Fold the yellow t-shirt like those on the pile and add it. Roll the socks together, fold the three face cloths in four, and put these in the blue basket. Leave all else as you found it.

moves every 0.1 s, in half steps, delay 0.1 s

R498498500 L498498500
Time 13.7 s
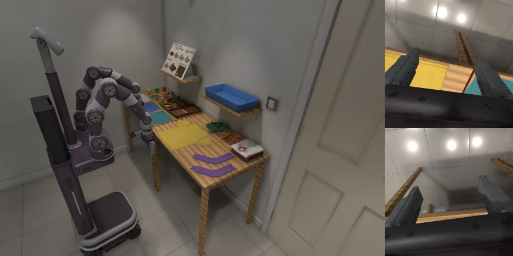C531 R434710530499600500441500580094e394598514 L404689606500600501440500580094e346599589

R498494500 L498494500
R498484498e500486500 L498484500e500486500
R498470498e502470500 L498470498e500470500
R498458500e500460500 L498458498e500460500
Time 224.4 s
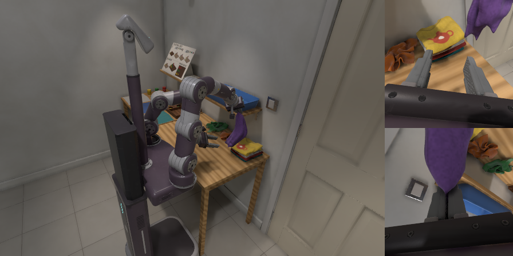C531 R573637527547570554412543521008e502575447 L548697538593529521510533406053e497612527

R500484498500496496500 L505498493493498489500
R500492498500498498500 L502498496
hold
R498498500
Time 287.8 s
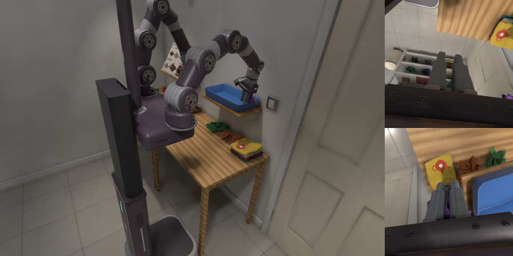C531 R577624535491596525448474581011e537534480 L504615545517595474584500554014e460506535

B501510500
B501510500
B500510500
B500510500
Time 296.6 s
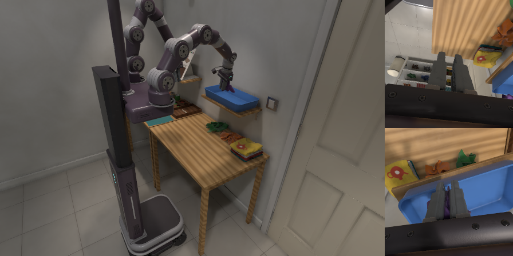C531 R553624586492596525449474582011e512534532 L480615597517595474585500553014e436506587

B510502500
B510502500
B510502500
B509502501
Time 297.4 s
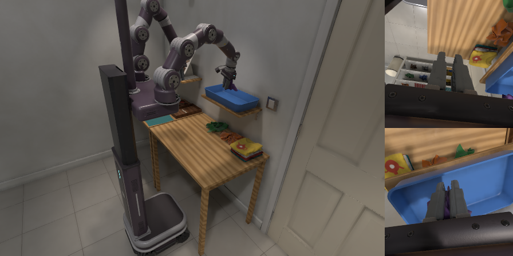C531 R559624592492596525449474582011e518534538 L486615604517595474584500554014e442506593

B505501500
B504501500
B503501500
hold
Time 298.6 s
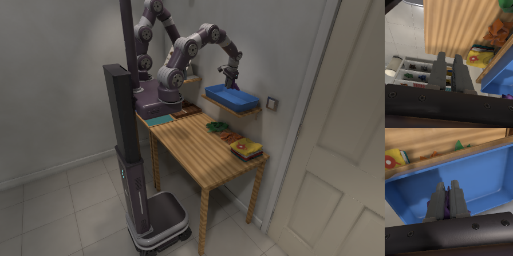C531 R564624597492596525449474582011e523534543 L490615608517595474584500554014e446506598

B509502500
B510502500
B510502500
B510502500
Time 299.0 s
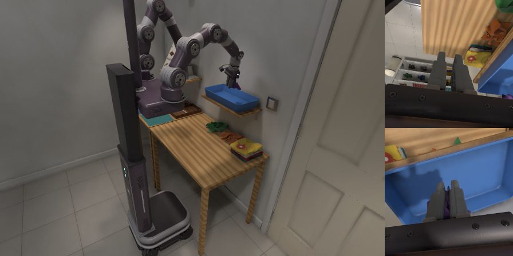C531 R566624599492596525449474582011e525534546 L493615611517595474584500554014e449506600

B509502500
B508502500
B507501500
B506501500
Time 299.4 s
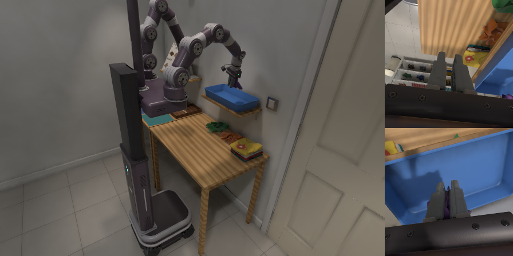C531 R570624603492596525449474582011e528534548 L496615614517595474584500554014e452506603

B505501500
hold
B501500500
hold
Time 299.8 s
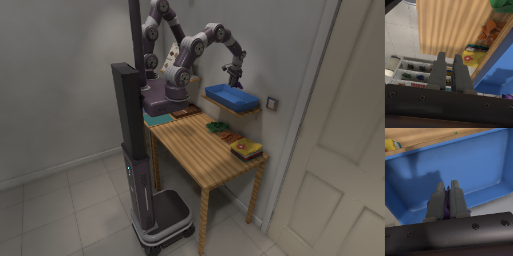C531 R571624604492596525449474582011e530534550 L497615615517595474584500554014e453506605

hold
hold
hold
hold
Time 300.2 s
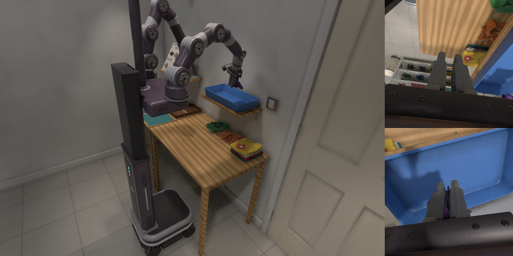C531 R571624604492596525449474582011e530534550 L497615615517595474584500554014e454506605

hold
hold
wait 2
R498504496502500502500
R496512496506500503500
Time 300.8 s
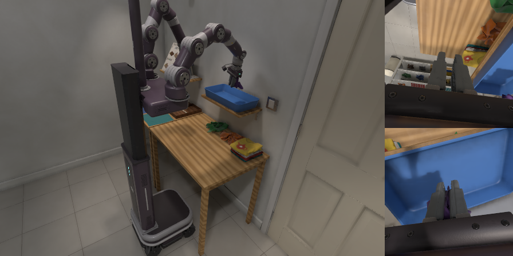C531 R571624604492596525449474582011e530534550 L497615615517595474584500554014e454506605

R496522496511502505500
R498528496513502505500
R498532496515502507500
R496534496515500509500
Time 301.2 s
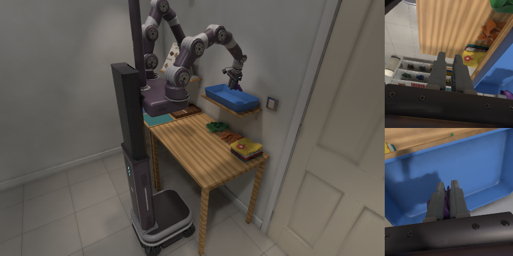C531 R571629603489594531450467580011e532536549 L497615615517595474584500554014e454506605

R500534496515500507500
R500534498515502507500
R500536498515502509500
R500536498517502508500
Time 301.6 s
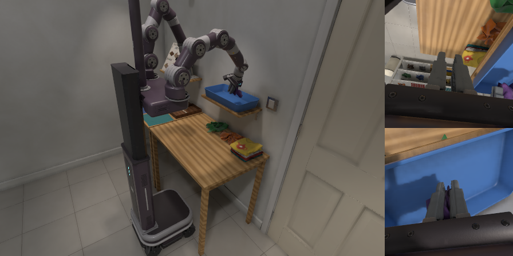C531 R570637603484590541452456576011e536541548 L497615615517595474584500554014e454506605

R500538498517502506500
R504538500515502507500
R506538499515500507500
R508536501515502507500
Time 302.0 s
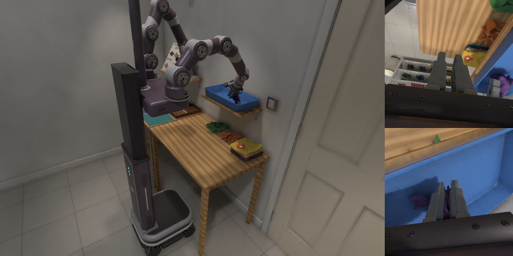C531 R571645603479583551456445571011e541550546 L497615615517595474584500554014e454506605

R515532507515504505500
R523526512512504501500
R532516517510504499500
R534508521508506497500
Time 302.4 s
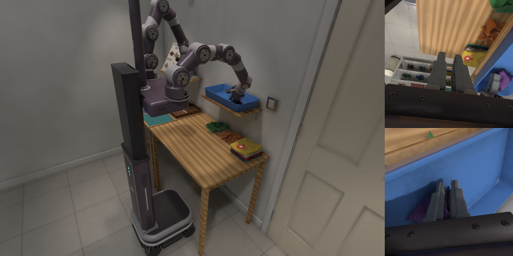C531 R575653605477577559458437566011e545560546 L497615615517595474584500554014e454506605

R528504517506506495500
R519500512
R509496505502502498500
hold
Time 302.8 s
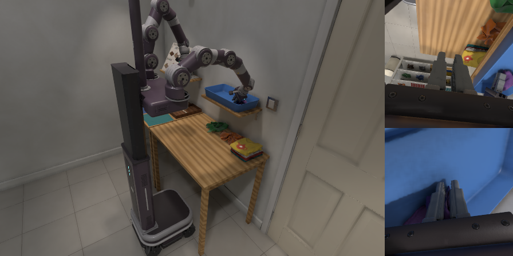C531 R581655609480576563459436565011e547565546 L498615615517595474584500554014e454506605

hold
hold
R500498498500500500500
R502498496498500498500
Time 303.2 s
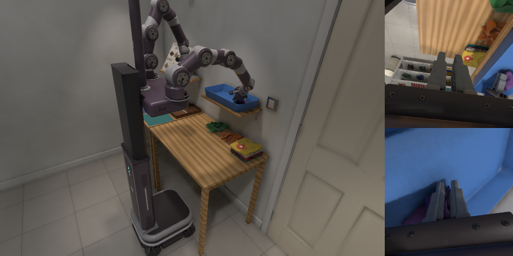C531 R581654609481576563459436565011e547565546 L497615615517595474584500554014e454506605

R503498492494500497500
R505498489491500495500
R505498487491500495500
R507498487491500495500
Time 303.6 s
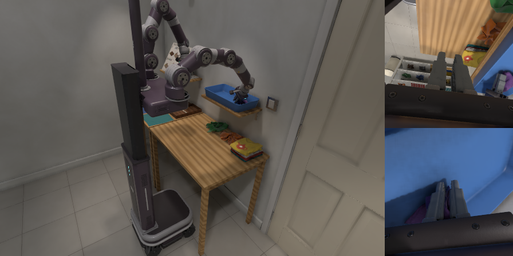C531 R583655607483579559457440568011e547564547 L497615615517595474584500554014e454506605

R507498489491500495500
R507498489491500495500
R507500489491500495500
R505500489491500495500
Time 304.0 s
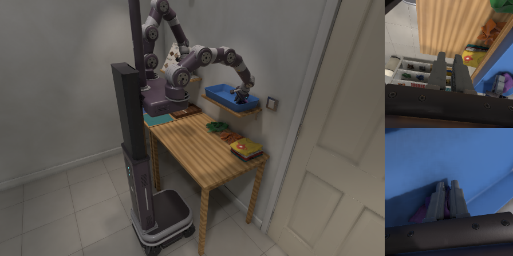C531 R585655605486583554455447571011e547562547 L497615615517595474584500554014e454506605

R505498487491500495500
R507498487491500495500
R505498489494500497500
R501498494496500496510
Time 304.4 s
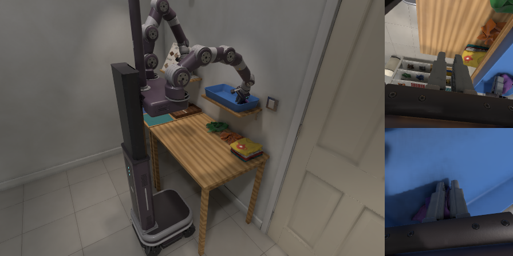C531 R586655603489587548453453574011e546561547 L497615615517595474584500554014e454506605

R500498496498500498508
R498500498500500500511
hold
R498498498
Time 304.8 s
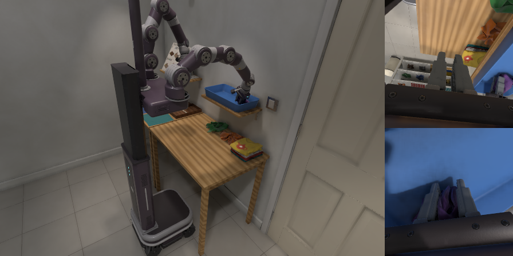C531 R587655602490588547452454575032e546561547 L497615615517595474584500554014e454506605

hold
hold
hold
R491498493498500498500
R480496486498502498505
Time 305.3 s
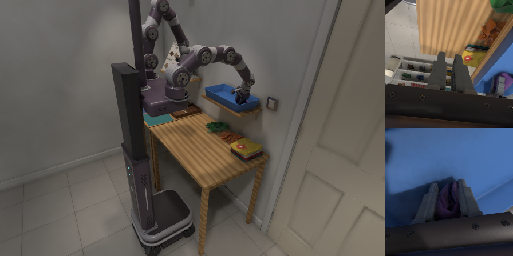C531 R587655602490588547452454575032e546561547 L497615615517595474584500554014e454506605

R466488477
R455484470
R460476478496498498500
R469466489492498497500
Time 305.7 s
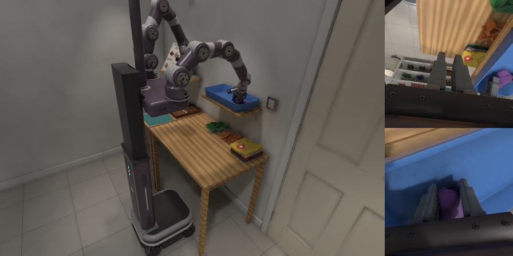C531 R579653597491588546452455576037e543554545 L497615615516595474584500554014e454506605

R474456501490498497500
R477446508488498497500
R477442510486498497500
R477442510486498497500
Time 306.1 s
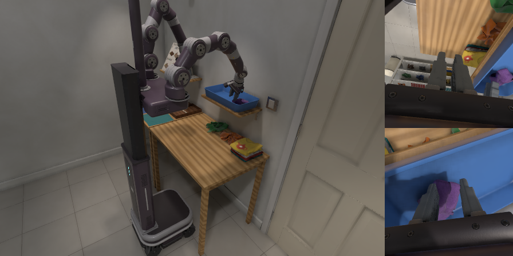C531 R574643598494592539450463578037e537544546 L497615615516595474584500554014e454506605

R477444508485498495500
R479444508485498495497
R479446508486498497500
R481448508488500497500
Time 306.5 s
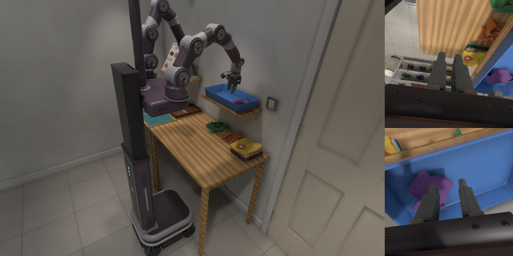C531 R570631600496596529448473581034e530535548 L497615615517595474584500554014e454506605

R484460506490500497500
R488474503492500497500
R494486501
hold
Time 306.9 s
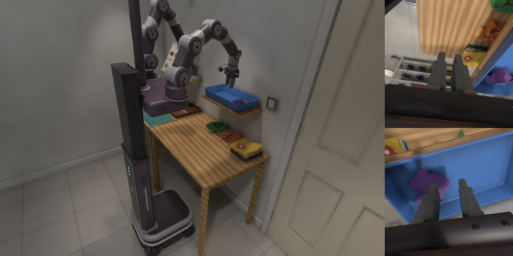C531 R567624601499597523448480583034e526530549 L497615615517595474584500554014e454506605

hold
hold
R500498496500492500500
R502500496500486498500
R504500496500476496500
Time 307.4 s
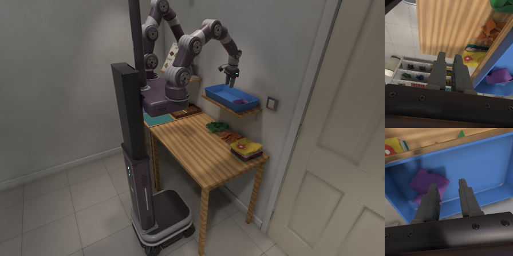C531 R567624601498597522446480582034e526530549 L497615615517595474584500554014e454506605

R506500495499466494503
R507502493499464492500
R507504493497464492500
R507504493497462494500
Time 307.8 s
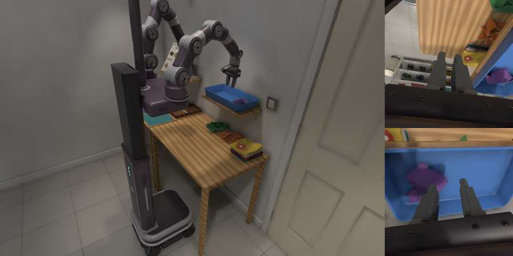C531 R569624601497598521428483568037e527531549 L497615615517595474584500554014e454506605

R507502493497464494500
R507504491499464494500
R507504491499462492503
R507504493497462492500
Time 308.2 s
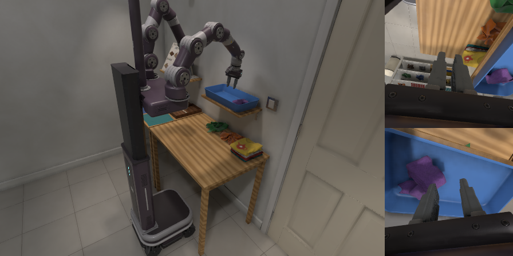C531 R571626599495598519412487545037e529533549 L497615615517595474584500554014e454506605

R507506493497464494505
R505506493499464494500
R507506493499464492500
R507506493497464492500
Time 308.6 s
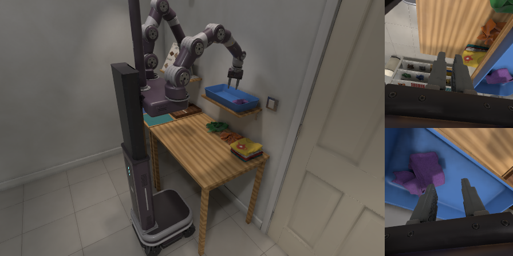C531 R573627598495599516402492518042e530535550 L497615615517595474584500554014e454506605

R507506493497464492500
R505506493499464494500
R505506491499462494503
R507508491497462492500
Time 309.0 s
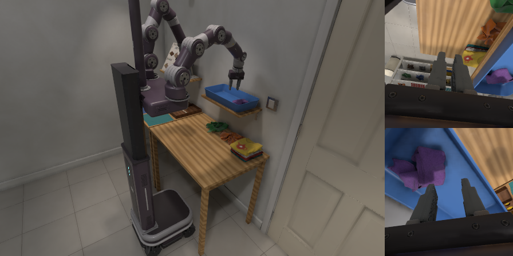C531 R575629597496599514401497490042e531536551 L497615615517595474584500554014e454506605

R507508491497464492505
R507508493499464494500
R507508493499464494500
R507510493497464492500
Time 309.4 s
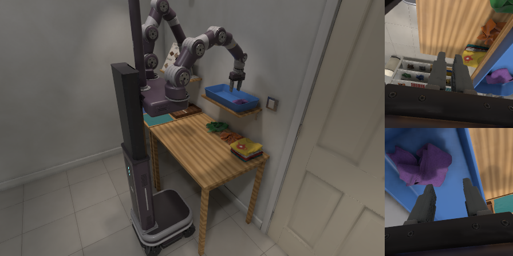C531 R577631596497599511407501462047e532538551 L497615615517595474584500554014e454506605

R507510493497464492500
R505510493499464492500
R507510493499464492503
R507512493497464494500
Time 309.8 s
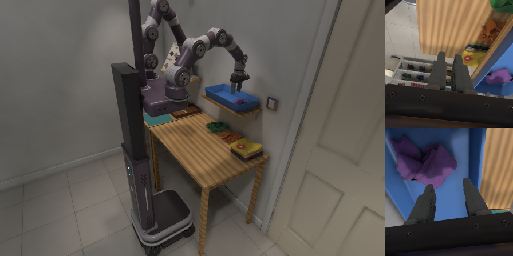C531 R578634595499600509422505438047e533540551 L497615615517595474584500554014e454506605

R507512493497464494500
R507512493499462492500
R507514493499462492500
R507514493499464494500
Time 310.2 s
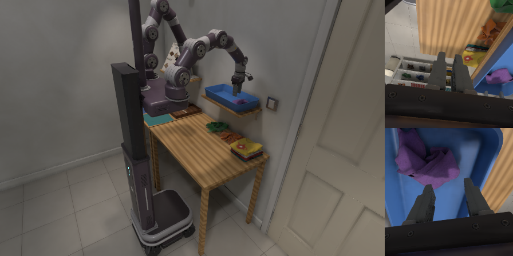C531 R581637594501600508443507418050e534542552 L497615615517595474584500554014e454506605

R505512493499466494503
R503508494499474494500
R502506496500482496500
hold
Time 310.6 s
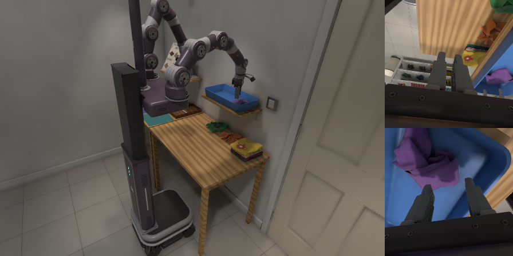C531 R582640592504600508465509407053e535543552 L497615615517595474584500554014e454506605

hold
hold
R498506498
R500516498498500500494
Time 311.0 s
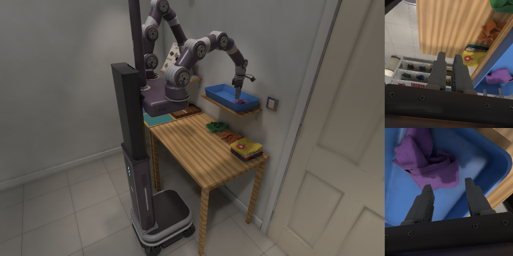C531 R582640592504600508469509405053e535544552 L497615615517595474584500554014e454506605

R500532498
R500544498500500500496
R500548498500500500500
R498546496
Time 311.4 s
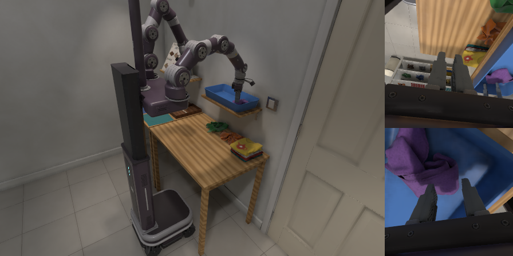C531 R583648592503600507469508405043e537548553 L497615615517595474584500554014e454506605

R498536496500500502500
R498522498
R498510498
hold
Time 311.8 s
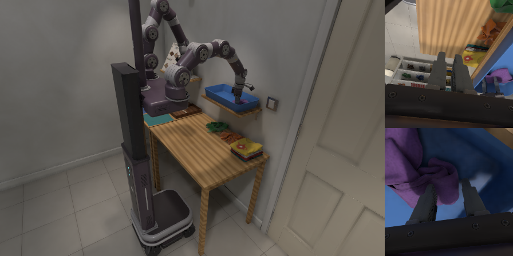C531 R583656592502600507469507405043e539554554 L497615615517595474584500554014e454506605

hold
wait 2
R500500498
R500502498
R498502498
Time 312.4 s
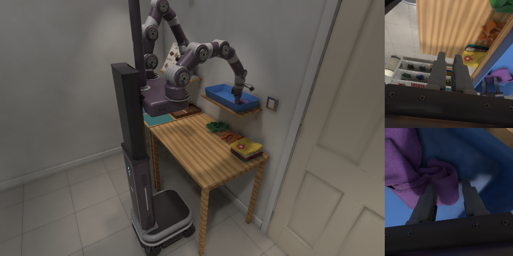C531 R583656592502600507469507405043e539554554 L497615615517595474584500554014e454506605

R498502498
R498502498
R498504500
hold
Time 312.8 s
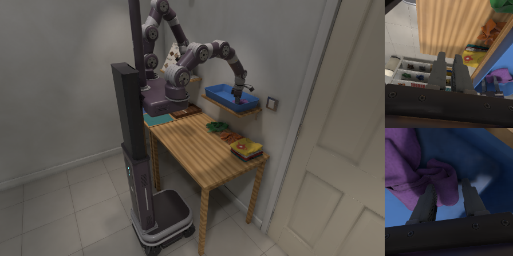C531 R583657592502600507469507405043e539555555 L497615615517595474584500554014e454506605

R500502500
R500502502
R500502504498500500493
R500500504
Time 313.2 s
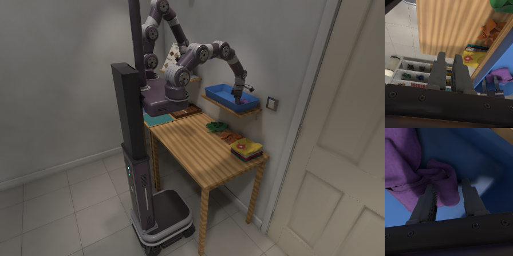C531 R583658593502600507469507405043e539556555 L497615615517595474584500554014e454506605

R498500504500500500495
R501500506
R500500504500500500493
R500502504
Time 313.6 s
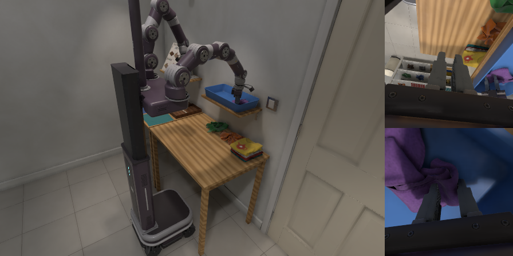C531 R583658594502600506469507405024e540557556 L497615615517595474584500554014e454506605

R500502504500502500495
R500502504
R500502504500500500494
hold
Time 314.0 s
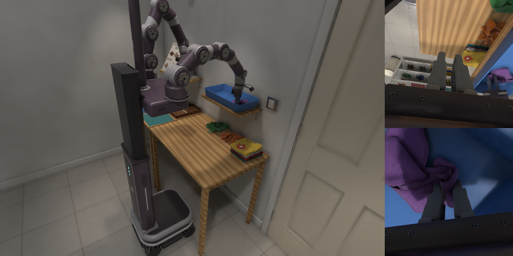C531 R584658596502600506468507406014e540558557 L497615615517595474584500554014e454506605

R500502500500500500493
R500502500500500500493
hold
hold
hold
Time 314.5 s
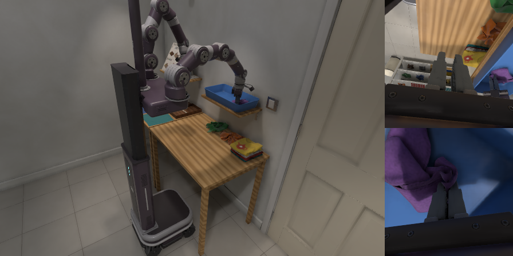C531 R584657596502600506468507405008e540559557 L497615615517595474584500554014e454506605

hold
hold
hold
hold
R498502498
hold
hold
hold
hold
hold
hold
hold
R498504498
hold
R498502498
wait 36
R500484500500502500500
R500468502502504500500
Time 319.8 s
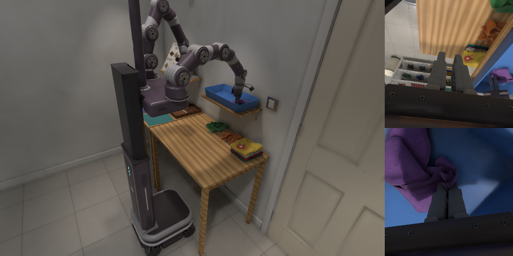C531 R584657596502600506468507405008e540559557 L497615615517595474584500554014e454506605

R500444504504506498500
R501424506506510497500
R499424506508518499500
R496438504508524501500
